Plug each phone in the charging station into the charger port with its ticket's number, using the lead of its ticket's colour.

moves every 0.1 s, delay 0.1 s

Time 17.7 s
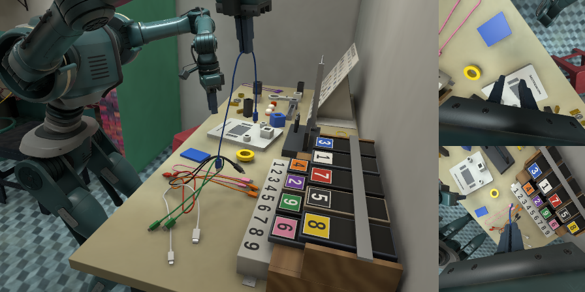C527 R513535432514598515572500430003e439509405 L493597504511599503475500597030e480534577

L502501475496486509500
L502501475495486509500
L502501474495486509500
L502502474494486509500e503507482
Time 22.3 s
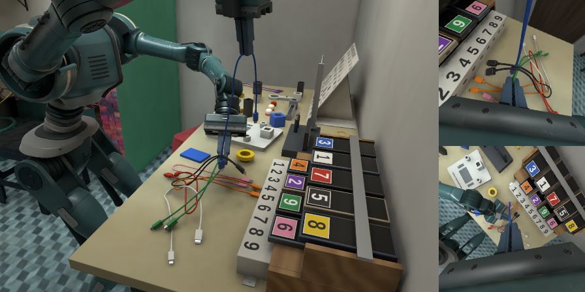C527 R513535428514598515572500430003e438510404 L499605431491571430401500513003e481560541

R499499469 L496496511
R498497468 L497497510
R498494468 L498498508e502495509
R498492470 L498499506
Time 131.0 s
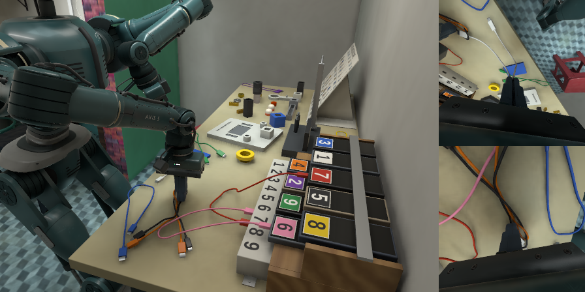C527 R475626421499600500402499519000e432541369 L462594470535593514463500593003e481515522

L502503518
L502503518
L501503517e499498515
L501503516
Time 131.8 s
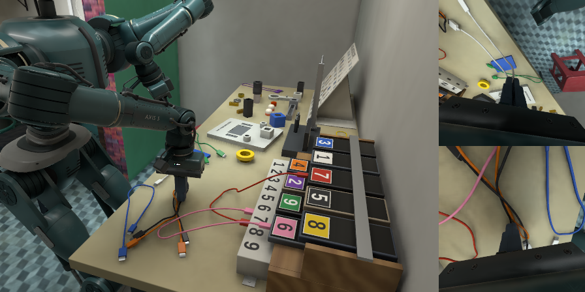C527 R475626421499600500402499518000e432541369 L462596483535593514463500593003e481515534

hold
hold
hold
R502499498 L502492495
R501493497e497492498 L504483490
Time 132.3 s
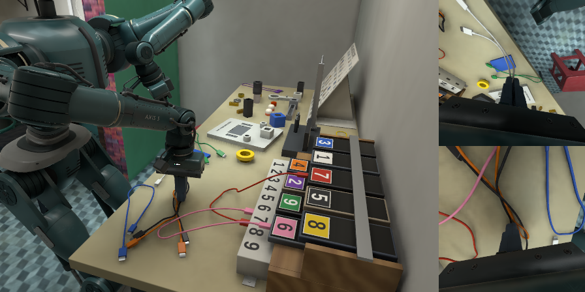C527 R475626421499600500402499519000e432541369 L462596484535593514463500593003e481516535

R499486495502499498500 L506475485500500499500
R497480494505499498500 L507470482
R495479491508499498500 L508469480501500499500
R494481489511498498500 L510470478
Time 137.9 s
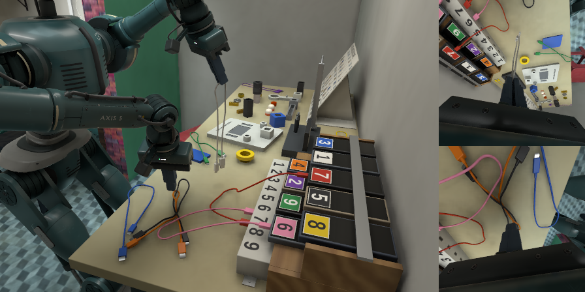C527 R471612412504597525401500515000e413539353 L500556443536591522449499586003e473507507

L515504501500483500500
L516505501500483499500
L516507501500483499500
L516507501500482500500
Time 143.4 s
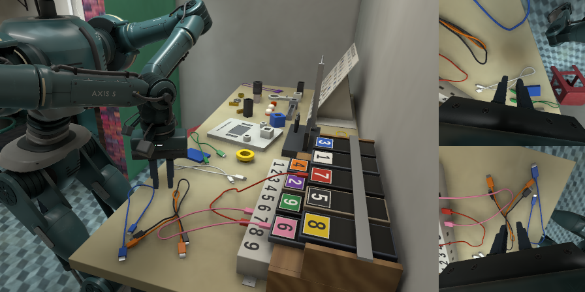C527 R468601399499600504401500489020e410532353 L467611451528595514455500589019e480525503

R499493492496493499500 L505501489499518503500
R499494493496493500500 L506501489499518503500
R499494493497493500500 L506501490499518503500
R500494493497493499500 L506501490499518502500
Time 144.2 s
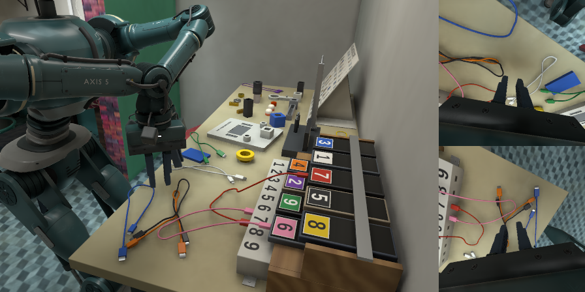C527 R468596392502600494405500469020e407529353 L471612441523597498509500600019e483528507

R500498496498496500500 L508503484500513502500
R501498496499497499500 L507505486500508501500
R500499497499498499500 L505505490
R500499499
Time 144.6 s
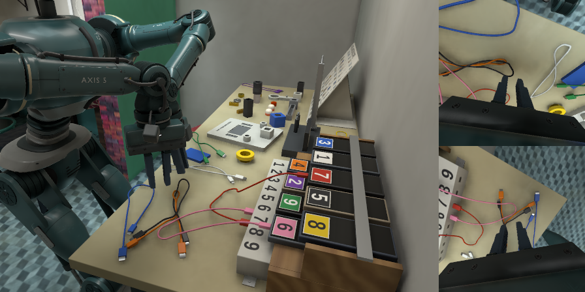C527 R468595391503600492407500464020e407529352 L474614436520598495525500597019e483531506

L500501499
hold
hold
R501500492502499501500 L500507502
R501500484503499502500 L499515504
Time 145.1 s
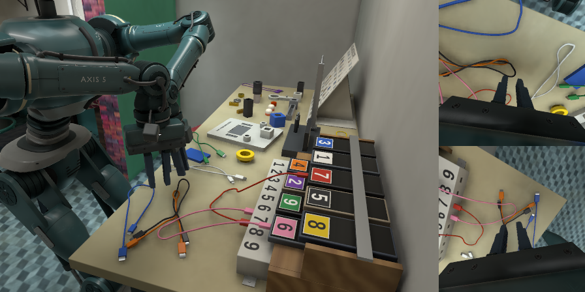C527 R468595391503600492407500464020e406529352 L475614435520598495525500597019e483532505

R502501478504500502500 L499518504
R502501477504500501500 L500515502
R502500480504500501500 L500511501
R501500486503500501500 L500507501
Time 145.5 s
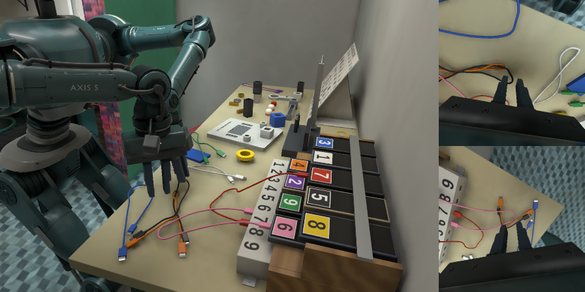C527 R469595382501600497407500463020e402531350 L474621436520598495525500597019e483535504

R501500493
L500501500
hold
L500500500500500500481
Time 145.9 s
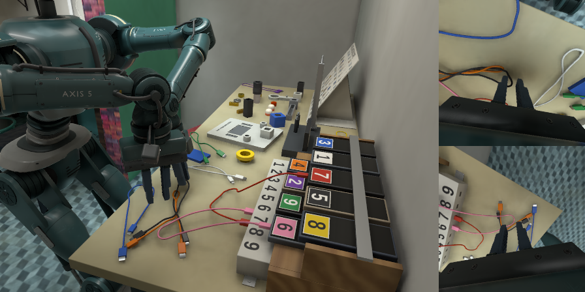C527 R469595378500600500407500463020e401532349 L474623436520598495525500597019e483537504

hold
hold
L500500500
hold
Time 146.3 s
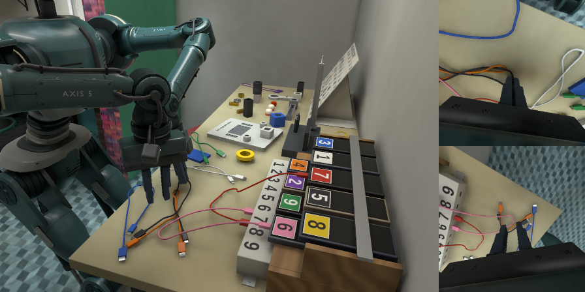C527 R469595378500600500407500463020e401532349 L474623436520598495525500597002e483537504

hold
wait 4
R501500500
hold
hold
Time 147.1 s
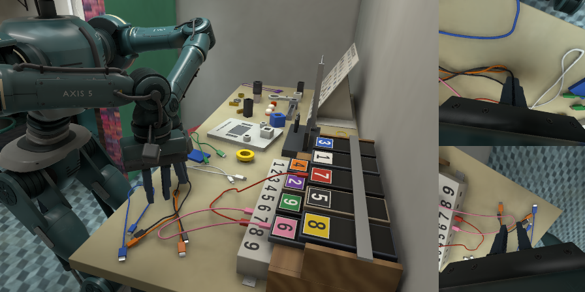C527 R469595378500600500407500463020e401532349 L474623436520598495525500597002e483537504

hold
L500495500
L500489500
L500479500
L501471499e498481505
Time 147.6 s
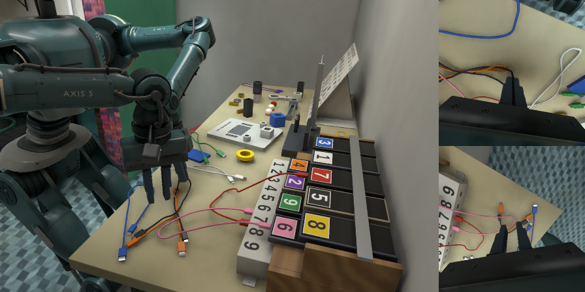C527 R469595378500600500407500463020e401532349 L474621436520598495525500597002e483535505

L501466499500499500500e497479505
L501465499500497500500e496480504
Re500496501 L501465499501495500500
L502464499501493500500
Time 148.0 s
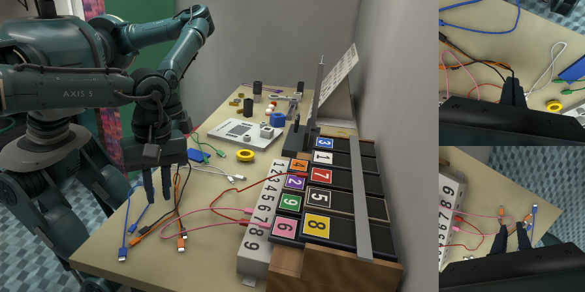C527 R469595378500600500407500463020e401532349 L475607436520598495523500597002e482527507

L502463499500493500500
L502464499500493500500
L502464498500492501500
L502464497500492500500
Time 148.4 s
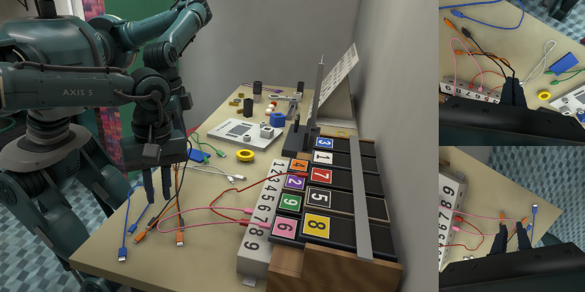C527 R469595378500600500407500463020e401531349 L475593435521598497514500599002e480519508

L503464498500493500500
L503465498500493500500
L503467498500493500500
L502470498500493500500
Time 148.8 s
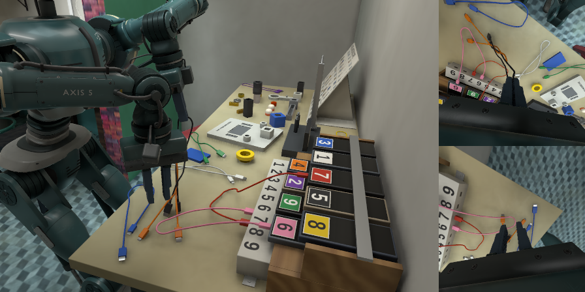C527 R469595378500600500407500463020e401531349 L477575434521598500501500600002e477513509

L502474498500494500500
L502476498500495500500
L502478498500496500500
L502478498500496500500e492489498
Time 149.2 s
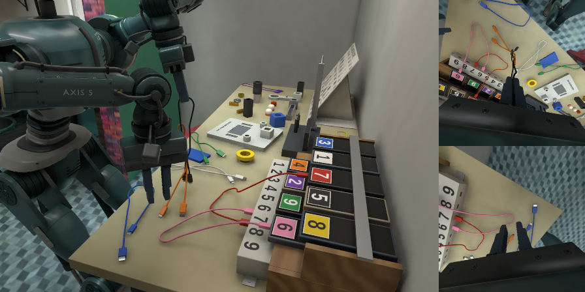C527 R469595378500600500407500463020e401531350 L477563433520598502492500600002e474508508

L502479498
L502480498
L502485499
L502489499
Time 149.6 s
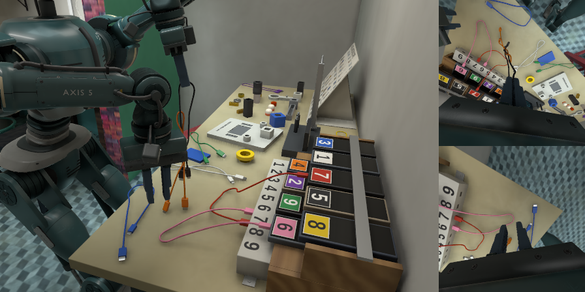C527 R469595378500600500407500463020e401531350 L478554432520598502488500599002e471504507

hold
hold
L500500500
hold
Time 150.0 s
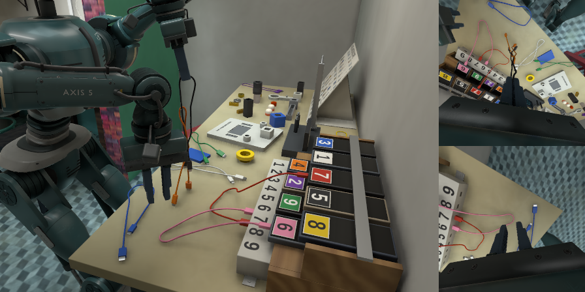C527 R469595378500600500407500463020e401531350 L479551432520598502488500599002e471504506

hold
hold
hold
R500500505504503501525 L500497500500500499500
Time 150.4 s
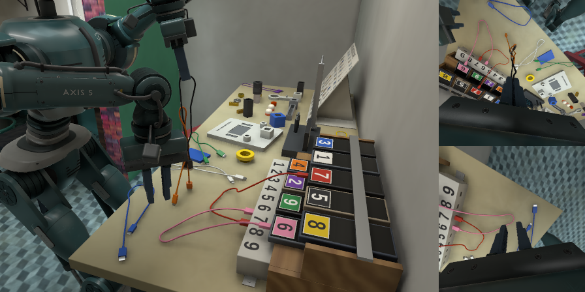C527 R469595378500600500407500463020e401531349 L479551432520598502488500599002e471504506

R500500510508506501500 L500494500500499499500
R500500514511508501500 L501491500500499498500
R500501517514509501500 L501489500501499498500
R501500519515510500500 L500487500501499498500
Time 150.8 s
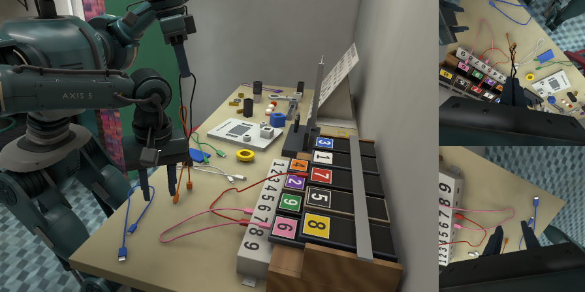C527 R469595382500599510405503470043e401532349 L479549432522597503488500599002e470502506

R501500520516511500500 L500486500500498498500
R501500520516510501500 L501486500500498497500
R501500519515510501500 L501486500500499497500
R502499519515510501500 L501486499501499498500
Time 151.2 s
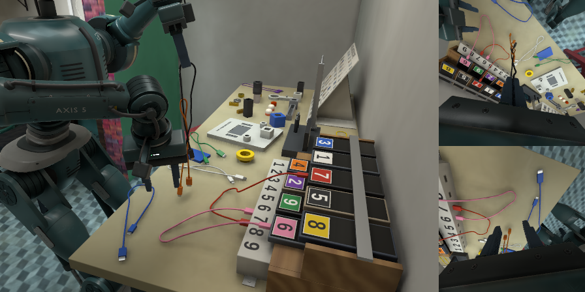C527 R470595391502594533401507486045e399536348 L479543432525597504485500599002e467500505

R501499519516510501500 L501486500501498498500
R502499518516511501500 L501486500500498497500
R502498519515511500500 L500486500500498497500
R502498519515510500500e491506497 L501486500500498497500
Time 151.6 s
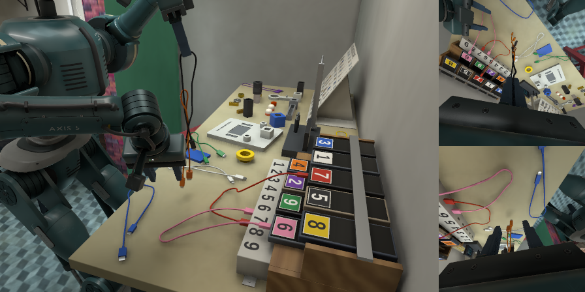C527 R471595399508584553400507504045e396541346 L480537432529596505483500599002e465498504

R502499518516510501500 L501487500
R502498517515510501500 L501489500501499498500
R501498516514509501500 L501491500501499498500
R501498512511507500500 L501493500
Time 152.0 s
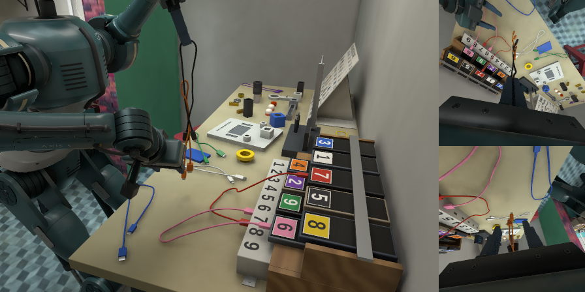C527 R472594407517570569402503521045e393544345 L480531432532595506481500598002e462495502

R501499508507505500500 L500495500
L500497500
R500500501501500500500
hold
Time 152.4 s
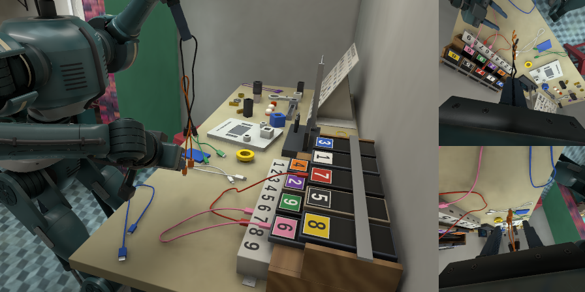C527 R472594411522562575404500528045e391546345 L480529432533594507480500598002e461495502

hold
hold
R505500510500500500489
R510499520
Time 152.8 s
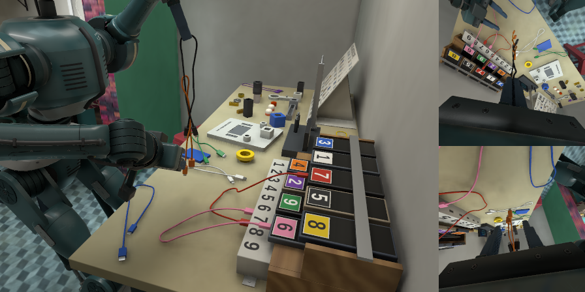C527 R472594411522562576404500528045e391547345 L480529432533594507480500598002e461495502

R514499528
R516500532
R514502529e525497509
R511504524e520496508
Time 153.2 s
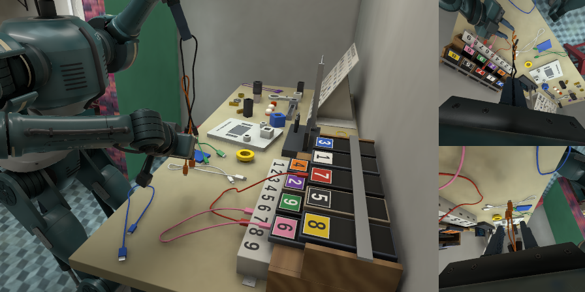C527 R479594423522562576404500528034e400546347 L480529432533594507480500598002e461495502

R507504517
R505504512
R503504507
R501504505
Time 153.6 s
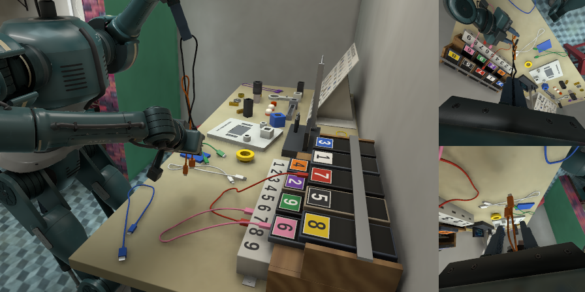C527 R482596430522562575404500528034e407546350 L480529432533594507480500598002e461495502

hold
R500500501
R500500500500500500466
hold
hold
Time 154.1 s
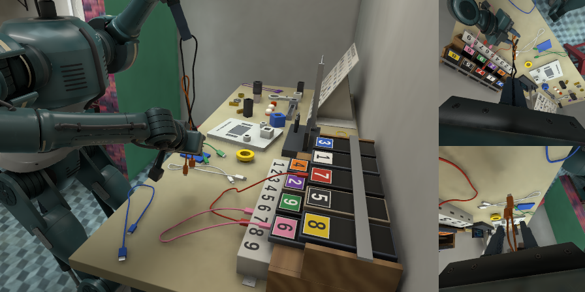C527 R482596431522562575404500528034e408546351 L480529432533594507480500598002e461495502

hold
hold
hold
hold
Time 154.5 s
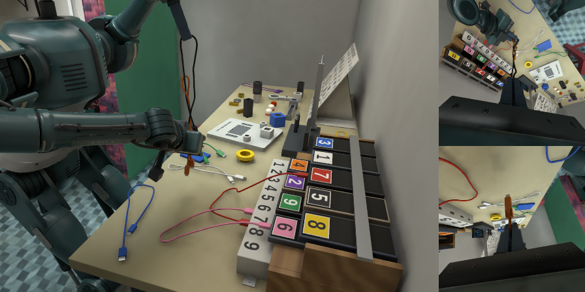C527 R482596431522562575404500528003e408546351 L480529432533594507480500598002e461495502

hold
hold
hold
R499501498499500500500 L501497504500500499500e497493505
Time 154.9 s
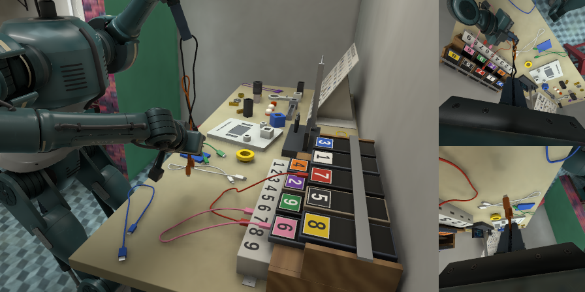C527 R482596431522562575404500528003e408546351 L480529432533594507480500598002e461495502

R498503496498499500500 L501493508e495489509
R497505495496498501500 L501490513500500499500e494488512
R496507493495498501500 L502489515e495490514
R496507491495498501500 L503487517500500499500e498492515
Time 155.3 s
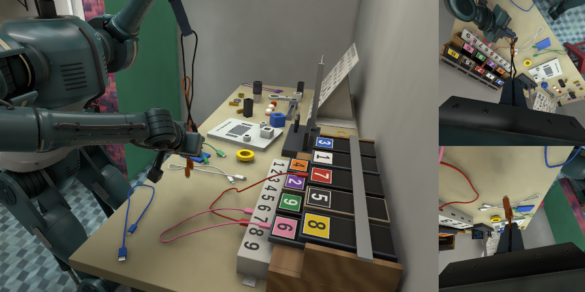C527 R481598430520564574404500527003e408545351 L481527435534594507480500598002e459491505

R495508490494498501500 L503487517501499498500
R494509489493497502500 L502487517e495491515
R494509489493497502500 L502487517501500498500e491489516
R494509489493497501500 L502487517e492491516
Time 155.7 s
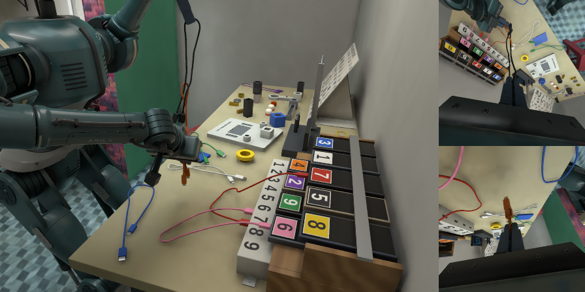C527 R479601425517571569403500523003e408543351 L482521442536593508479500598002e458488512

R494509489493497501500 L503487517500500499500
R495508489493497502500 L503487517500500499500
R495508490493498502500 L502487517500500498500
R495507491494498501500 L502487517
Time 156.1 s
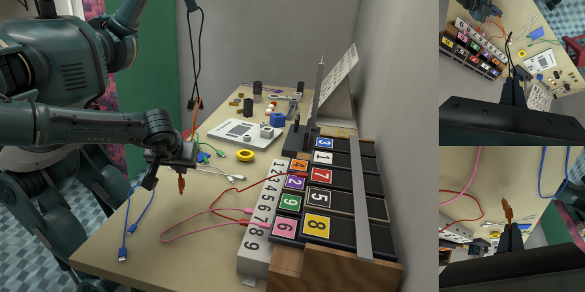C527 R476605421512578561402500519003e408542351 L483515450538592508480500598002e456485518

R495507492495498501500 L502487516501500499500
R496506493496498501500 L503488515501500499500
R497504494496498501500 L502490514
R498503496497499500500 L502492512500500499500
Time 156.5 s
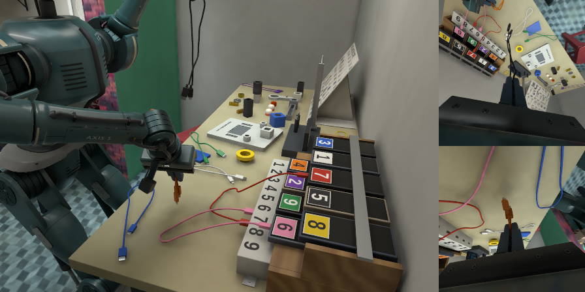C527 R474608417509583555401500516003e408541351 L484510457540591508480500598002e455484524

R499503497498499500500 L501494508
L501497504
hold
L500500500
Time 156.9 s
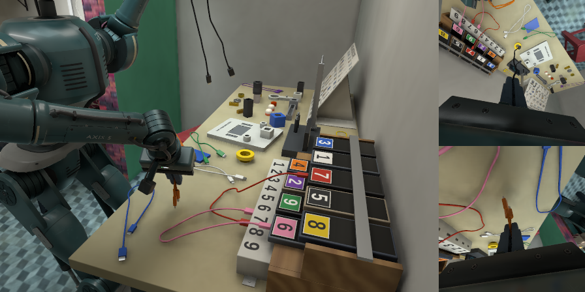C527 R474609416508585553401500514003e408541351 L485507461541591508480500598002e454483527

hold
L500500500500500499500
hold
hold
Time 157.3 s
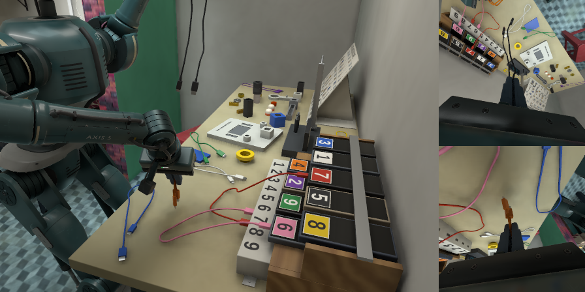C527 R474609416508585553401500514003e408541351 L485507461541591508480500598002e454483527

hold
hold
hold
hold
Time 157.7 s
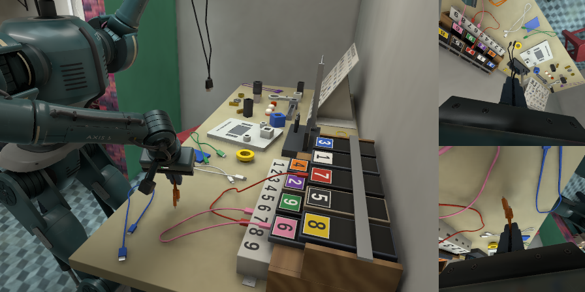C527 R474609416508585553401500514003e408541351 L485507461542591508480500598002e454483527

hold
hold
hold
hold
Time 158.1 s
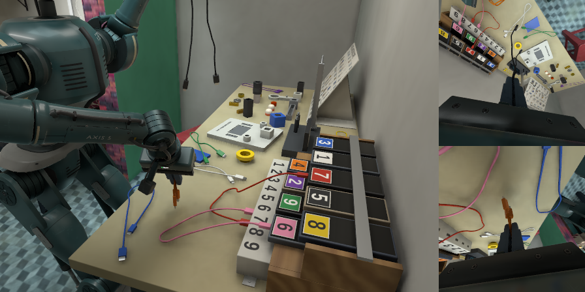C527 R474609416508585553401500514003e408541351 L485507461542591508480500598002e454483527

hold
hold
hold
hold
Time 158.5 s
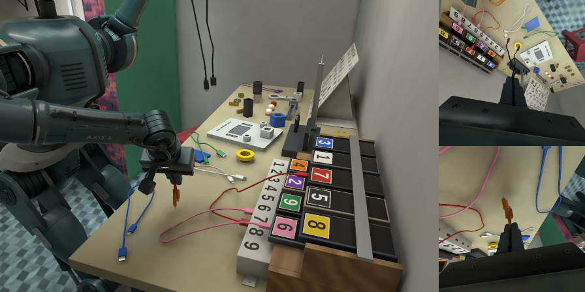C527 R474609416508585553401500514003e408541351 L485507461542591508480500598002e454483527

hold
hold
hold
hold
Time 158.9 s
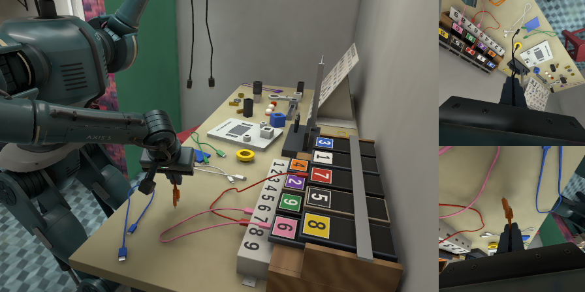C527 R474609416508585553401500514003e408541351 L485507461542591508480500598002e454483527

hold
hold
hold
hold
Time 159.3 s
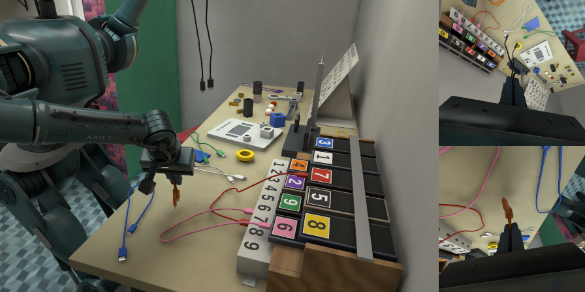C527 R474609416508585553401500514003e408541351 L485507461542591508480500598002e454483527

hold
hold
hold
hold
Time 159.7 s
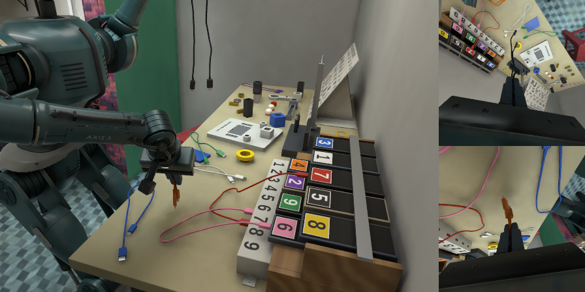C527 R474609416508585553401500514003e408541351 L485507461542591508480500598002e454483527

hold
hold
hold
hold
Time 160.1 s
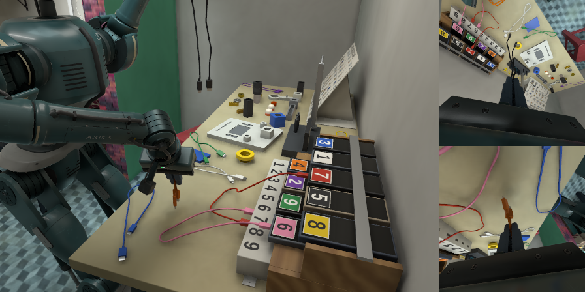C527 R474609416508585553401500514003e408541351 L485507461542591508480500598002e454483527

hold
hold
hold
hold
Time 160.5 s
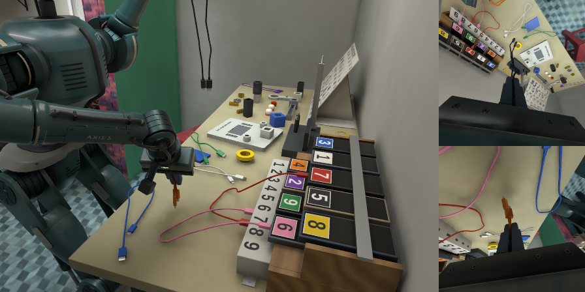C527 R474609416508585553401500514003e408541351 L485507461542591508480500598002e454483527

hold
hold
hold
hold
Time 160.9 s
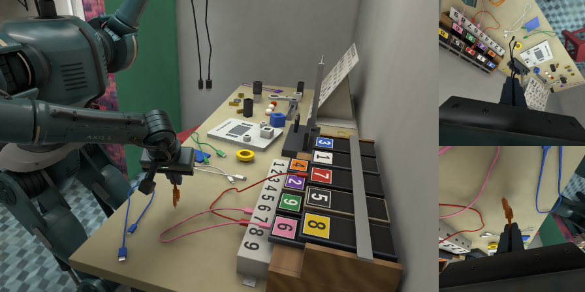C527 R474609416508585553401500514003e408541351 L485507461542591508480500598002e454483527

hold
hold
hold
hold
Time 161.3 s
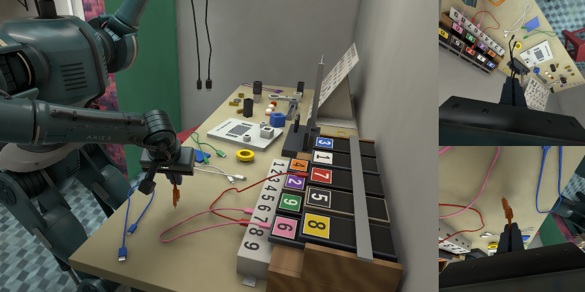C527 R474609416508585553401500514003e408541351 L485507461542591508480500598002e454483527

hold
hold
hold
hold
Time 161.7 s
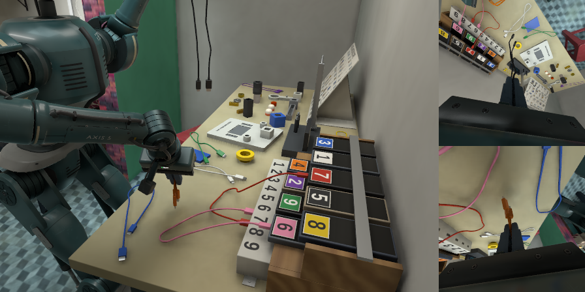C527 R474609416508585553401500514003e408541351 L485507461542591508480500598002e454483527

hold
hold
R500500502496498501500 L502501499500499501500
R501500504492494501500 L504503498500498501500
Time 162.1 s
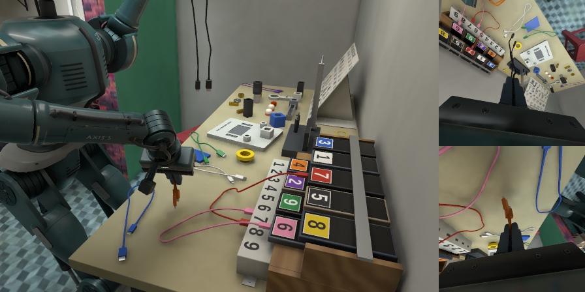C527 R474609416508585553401500514003e408541351 L485507461542591508480500598002e454483527

R502501505489491501500 L505506498500497501500
R502502506487489502500 L506507498499496502500
R502503507486489502500 L507507497499496502500
R503504507485489502500e526484522 L509508497499496502500
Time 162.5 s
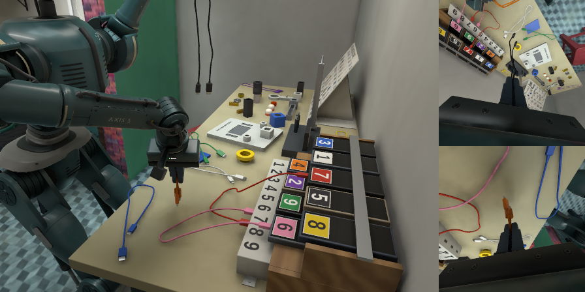C527 R474610418499593537400499500003e416537356 L487510460539592510475500597002e456484525

R502505506485488502500 L509509496499495502500e502502494
R502506505486488502500 L510510496499495502500e499500493
R502507505486488502500 L510510495499495503500e498499493
R502507505486488502500 L511510496499494503500e501501492
